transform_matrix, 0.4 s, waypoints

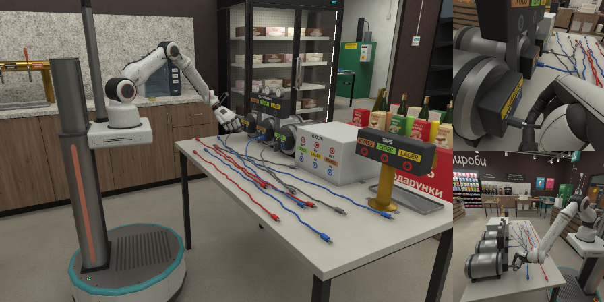R 740 219 857, 48 8 -88, 16 -99 0, 0, tips 24 55 154, 26 77 156, 10 63 91, -14 60 81, -31 59 73. Base. Camera 120 -1594 1362, 27 91 -32, 96 -29 -1
matrix: 0.865 0.157 0.478 0.740 0.136 -0.988 0.077 0.219 0.484 -0.002 -0.875 0.857; gripper: 0.000; thumb: 0.024 0.055 0.154; index: 0.026 0.077 0.156; middle: 0.010 0.063 0.091; ring: -0.014 0.060 0.081; little: -0.031 0.059 0.073
base: 0.000 0.000 0.000

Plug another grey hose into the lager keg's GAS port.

matrix: 0.869 0.144 0.473 0.742 0.126 -0.990 0.069 0.219 0.478 -0.001 -0.878 0.859; gripper: 0.009; thumb: 0.025 0.045 0.155; index: 0.025 0.088 0.156; middle: 0.009 0.063 0.101; ring: -0.014 0.057 0.094; little: -0.031 0.057 0.082
